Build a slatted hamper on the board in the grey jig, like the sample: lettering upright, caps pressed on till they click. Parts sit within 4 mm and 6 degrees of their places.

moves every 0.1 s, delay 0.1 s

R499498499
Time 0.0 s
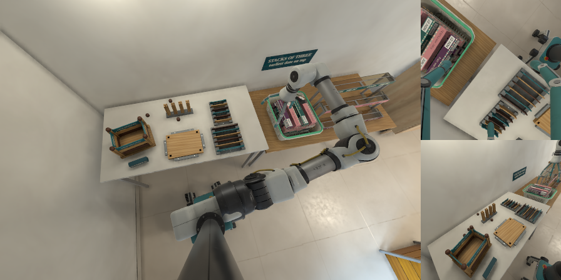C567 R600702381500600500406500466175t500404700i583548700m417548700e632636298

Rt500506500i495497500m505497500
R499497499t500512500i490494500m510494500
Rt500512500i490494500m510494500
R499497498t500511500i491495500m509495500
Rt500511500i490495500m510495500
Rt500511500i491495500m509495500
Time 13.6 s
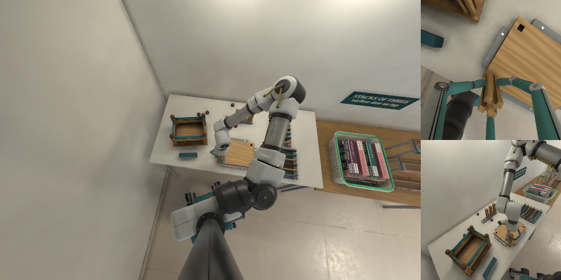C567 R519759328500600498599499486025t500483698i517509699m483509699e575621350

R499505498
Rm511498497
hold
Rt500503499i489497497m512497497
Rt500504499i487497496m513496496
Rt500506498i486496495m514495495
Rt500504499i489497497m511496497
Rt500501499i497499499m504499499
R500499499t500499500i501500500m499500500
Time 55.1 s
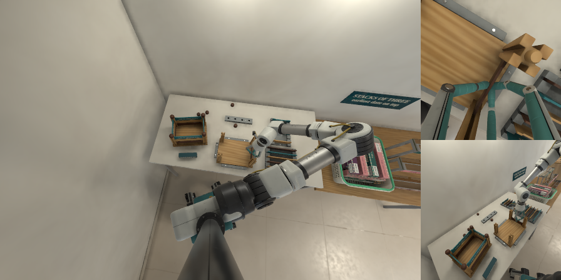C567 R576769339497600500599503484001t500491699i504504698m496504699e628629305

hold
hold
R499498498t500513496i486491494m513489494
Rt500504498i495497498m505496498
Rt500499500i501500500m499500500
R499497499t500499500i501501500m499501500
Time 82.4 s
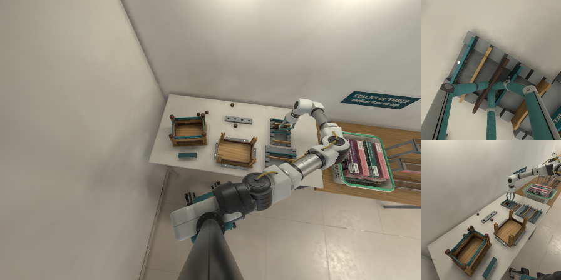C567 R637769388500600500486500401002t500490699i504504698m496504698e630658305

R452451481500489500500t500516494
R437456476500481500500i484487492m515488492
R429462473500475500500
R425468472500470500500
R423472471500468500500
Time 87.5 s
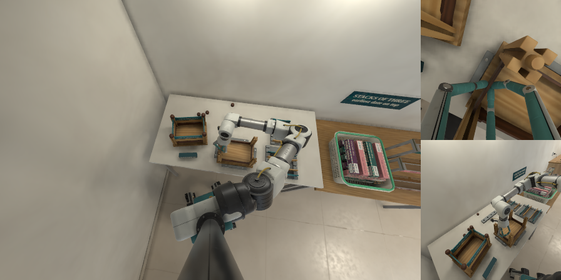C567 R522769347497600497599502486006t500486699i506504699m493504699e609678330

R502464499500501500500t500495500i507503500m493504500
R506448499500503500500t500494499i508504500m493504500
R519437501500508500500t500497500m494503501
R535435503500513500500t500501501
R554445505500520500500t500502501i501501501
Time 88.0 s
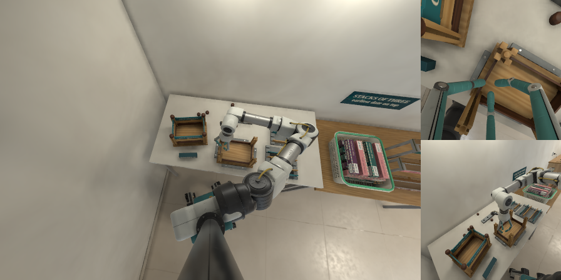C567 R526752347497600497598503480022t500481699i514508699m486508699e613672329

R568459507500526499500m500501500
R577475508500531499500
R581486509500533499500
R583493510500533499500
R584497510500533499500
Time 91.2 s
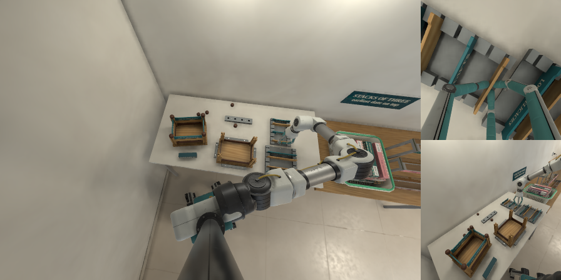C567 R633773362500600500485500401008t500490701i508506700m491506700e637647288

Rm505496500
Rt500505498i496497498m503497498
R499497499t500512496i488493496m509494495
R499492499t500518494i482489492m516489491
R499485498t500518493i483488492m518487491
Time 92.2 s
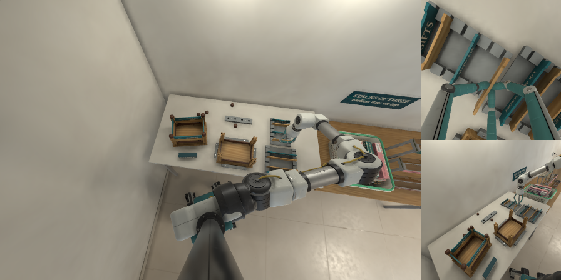C567 R629763360500600500490500401002t500491699i504505698m496505699e637644284

R445456477500460500500i486486492m516486491e502486478
R444457476500453500500e502490479
R444458476500451500500e501492483
R445458476500450501500i486486492m515485491e501492484
R444458476500450501500e500495489
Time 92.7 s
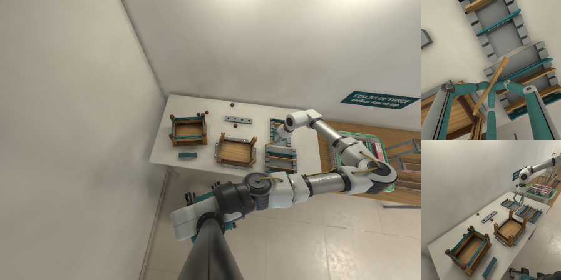C567 R607745351500600501548501412002t500491699i504504698m496504699e638638275

R444458476500450501500e500498492
R444459477500450501500
R447464478500455501500
R452473480499462501500i487485493m514485492
R461494483499473501500
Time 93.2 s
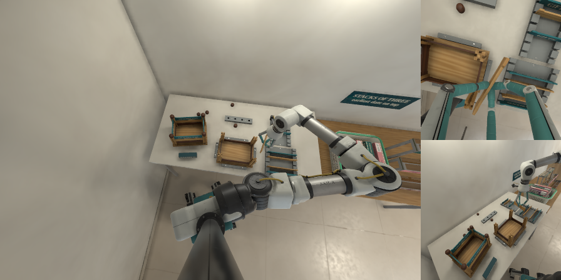C567 R585729342499600502593502464001t500491699i504504698m496504699e639636272

R471515488499482501500
R483527493500490500500
R492529496
R497519498500499500500
hold
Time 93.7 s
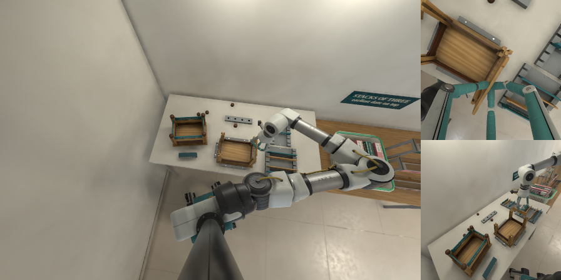C567 R576735338498600501599502485001t500490699i504503698m495503699e638638278

R499502499
Ri488485493m513485492
hold
R499499499
R499499499501500500500
R500499500502499500500
R500501500i489485493
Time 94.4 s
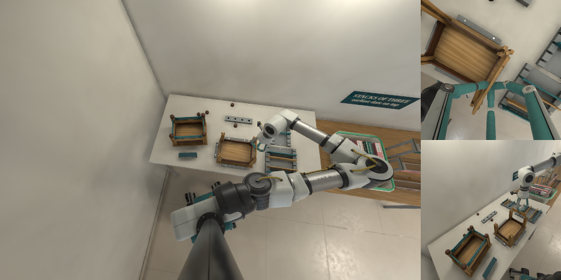C567 R576737338498600501599502485001t500490699i504503698m495503699e638639279

R499502500
R499505500
R499508499
R499513499
R499517499t500518493i490485493m512485492
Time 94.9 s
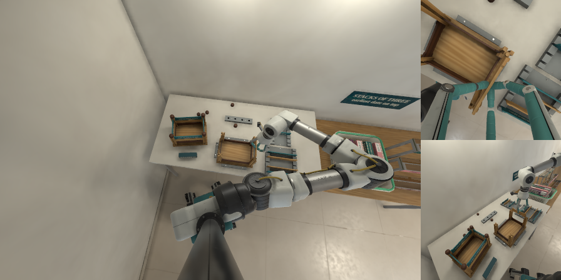C567 R576739339498600502599502486001t500490699i504503698m495503698e638639279

R499524499
R499533499
R499538499
R499537499
R499531499i491485494m511485493
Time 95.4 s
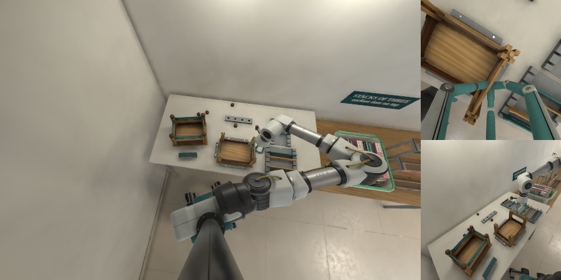C567 R576750339498600502599502486001t500489699i504503698m495503698e638641284

R499522499
R499513499
R499506499
hold
hold
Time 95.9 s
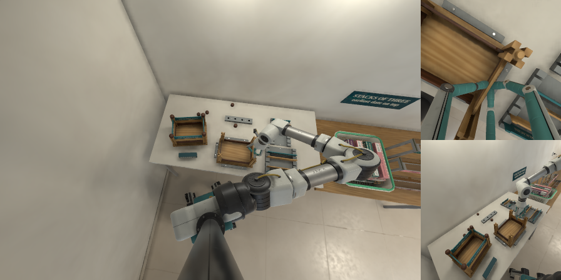C567 R576759339498600502599502486002t500489699i504502698m495502698e637644288

Rt500514495i493490496m509489495
R499498499t500505499i498496499m503496499
Rt500499500i501500500m499500500
R499497499t500499500i501500500m499500500
R499491499t500499500i502501500m498501500e502499493
R500482498t500498500i502501500m498501500e503497487
R504467495501502500500t500495500i507504500m493504500
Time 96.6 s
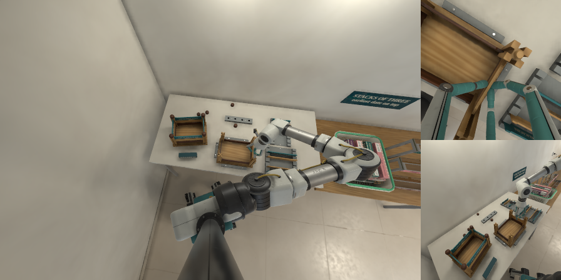C567 R576758339498600502599502485007t500486700i506504699m493504699e637643286

R512455491500507500500t500495499i507504500m493504500
R529453482500520500500t500498500i506503501
R545460473499533500500
R558473467499545500500t500501500m499501500e496464426
R563484464499550500500e491467429
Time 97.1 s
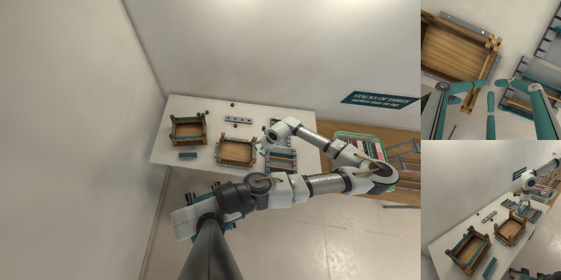C567 R584743334499600502595502468021t500482700i514508699m486508699e639635271

R564494464499553500500e489476435
R564502465499553500500
R562514466499554500500
R558527468498553500500
R548544474498551500500e501507494
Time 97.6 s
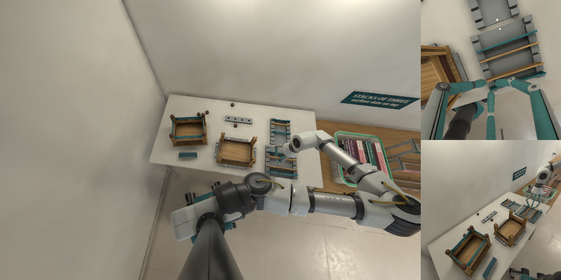C567 R611741321499600502547502412021t500483699i514508699m485509699e634624245

R537557480499547500500e507518509
R523562488499535499500e511525521
R512558493499521499500
R504546497500510499500
R500533499
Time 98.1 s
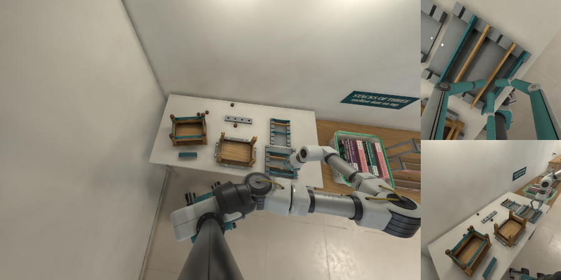C567 R626763312499600500488500401021t500483699i514508699m485509699e636629248

R499519499
hold
hold
hold
hold
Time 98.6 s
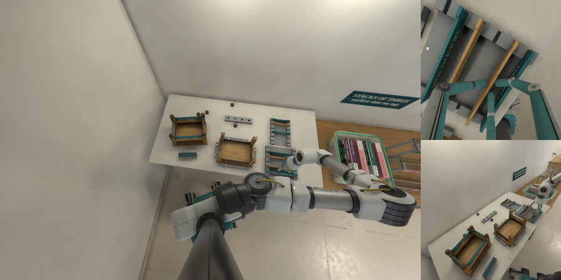C567 R626772312500600500485500401021t500483699i514508699m485509699e637632253

hold
hold
R498499501
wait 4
R498500500t500504500i496498500m503498500
R498501500
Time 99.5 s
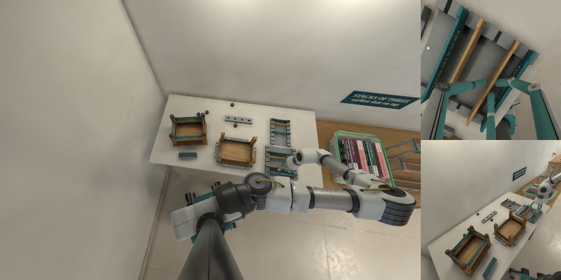C567 R626772312500600500485500401019t500484699i514508699m486508699e637633253

R498501500499499500500t500504500i496498500m503498500
Rt500504500i496498500m503498500
Rt500504500i496498500m503498500
R499499500500500500500t500505500i496497500m503498500
Rt500499500i496497500m503498500
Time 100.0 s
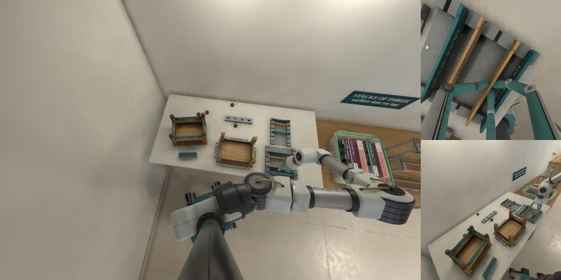C567 R626773312500600500486500401009t500489700i508506700m490506699e638633254

Ri495496500m499500501
Rt500503499i498498499m500499500
R498498500t500510497i492494496m508495497
R498492500t500516495i485490492m516491493
R498483500t500518493i481487489m519488490
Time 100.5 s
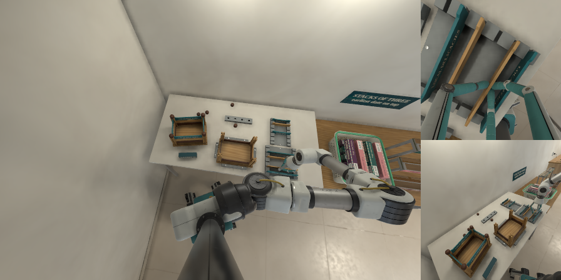C567 R626773312500600500486500401004t500490699i504504699m494505699e637633254

R498469499m516489492e496491481
R498456499t500518493i482487490m516489492e493485474
R495440500t500517494m517489492e489479468
R493429500i483486491e485474467
R485422502500500500500e483472468
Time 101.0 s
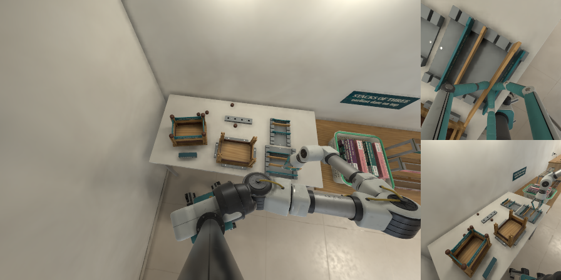C567 R625757312500600500486500401001t500491699i503504699m495504698e635628246

R477424502e483474473
R464440504
R453458506500500500500
R439474509
R428481511e508497526
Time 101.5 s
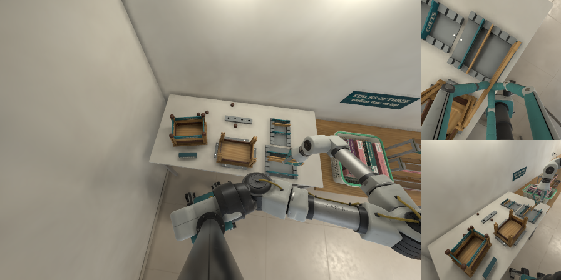C567 R613731314500600500485501401001t500491699i503504699m495504698e629616236

R421484512e512504538
R418484512501500500500e515510546
R419484511
R419484512
R420484513
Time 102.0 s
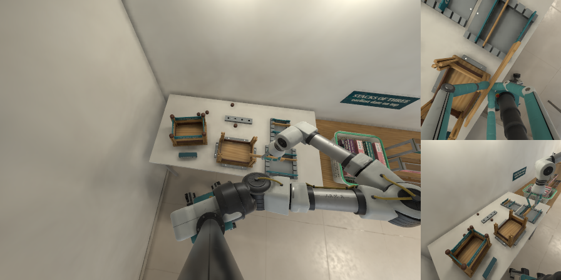C567 R581724319501600501486501401001t500491699i503504699m495504698e633617252

R420486515
R425491512
R432500508501500501500
R448521503
R463539500
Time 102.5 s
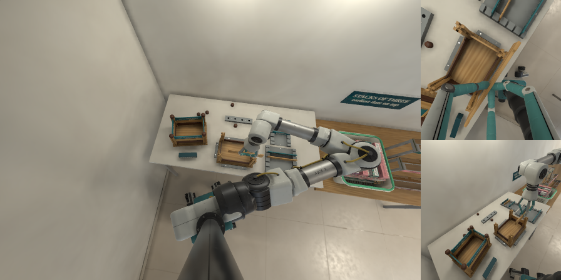C567 R551721323501600502486502401001t500491699i503504699m495504698e635640292

R479545498
R490538498
R496523498
hold
hold
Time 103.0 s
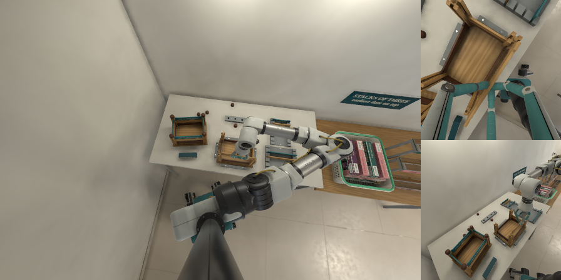C567 R545736323500600502486502401001t500491699i503504699m495504698e631657306

hold
R499499499
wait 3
R499499498t500517493i484485491
hold
hold
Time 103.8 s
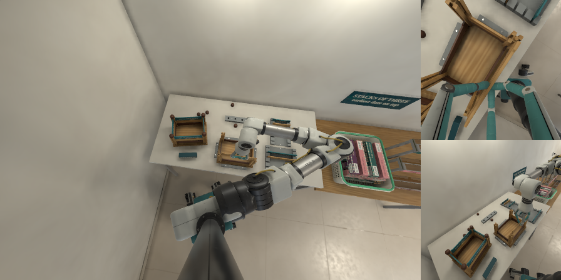C567 R545737323500600502486502401001t500491699i503504699m495504698e631657306

R500499498500500499500
R501499499501499498500
R501501499
R500503499
R500507498
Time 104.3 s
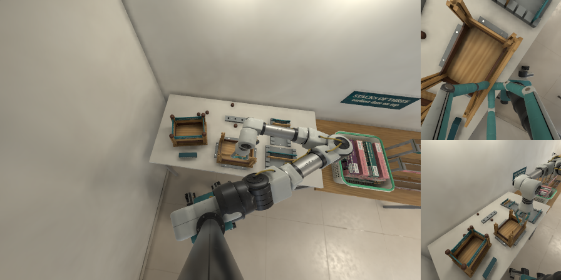C567 R545737323502600503486503401001t500491699i503504699m495504698e631657307

R499510498
R499515499
R498520499
R499529499
R499536499
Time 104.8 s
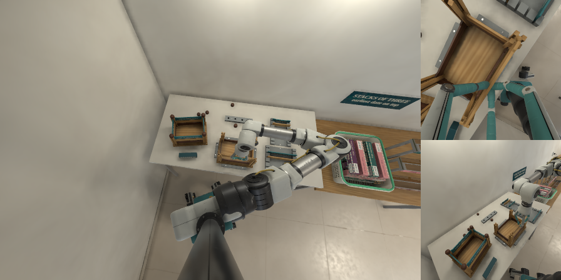C567 R545745323502600503487503401001t500491699i503504699m495504698e630660307

R499538498
R499535499
R499527498
R499518499
R499509498
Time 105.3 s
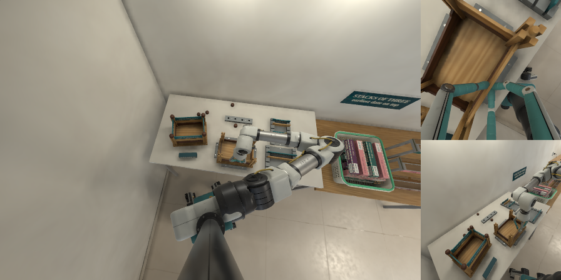C567 R546758323502600503487503401001t500491699i503504699m495504698e629665308

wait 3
R499499499t500509497i492492496m509494496
R499498499t500501500i499500500m500500501
Rt500499500i501500500m499500500
R499497499t500499500i501500500m499501500
R499492499t500498499i502500499m498501499
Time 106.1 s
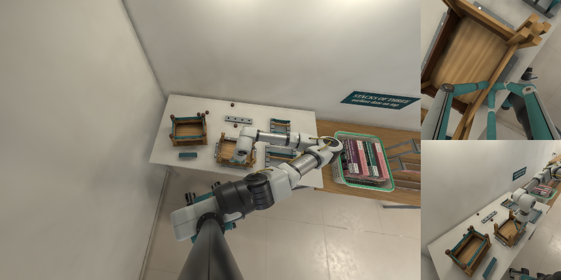C567 R546759323502600503487503401005t500489699i505505699m493505699e629665308

R499482499t500498499i502501499
R501465499t500493500i510504500m494503500
R506451499t500495501m494502501
R520447500t500498501i506502501m495502501
R535454500m497501501e521425450
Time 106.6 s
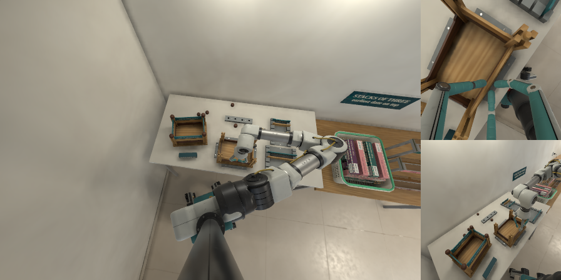C567 R546750324502600503486503401019t500482699i513509699m488508699e630660307

R555470501499500500500e518410431
R569484503499500501500e510408419
R579494504499501501500
R583497506
R584498506i501500500
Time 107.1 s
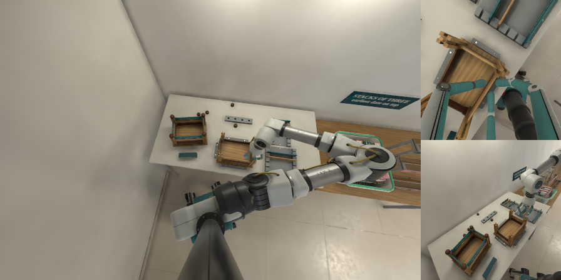C567 R568738325501600502487502401022t500483700i514509700m485509700e636628282

R584498506500501500500e490465449
R584501505e493482460
R583506504499500500500e498495470
R580517504e503508483
R573531504499500500500
